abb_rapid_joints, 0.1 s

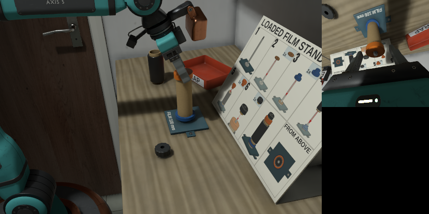R joints 6 -16 110 0 64 0, 577 -56 1025, 38 -4 -93, 11 99 0, 76. Camera 384 -800 1391, 14 84 -53, 97 -21 -8
MoveAbsJ [6.1,-15.7,109.5,-0.1,63.7,0.1], vmax, fine, tool0;
g_MoveTo 75.9;

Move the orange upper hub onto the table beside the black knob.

MoveAbsJ [6.1,-15.7,110.5,0.0,62.7,0.1], vmax, fine, tool0;
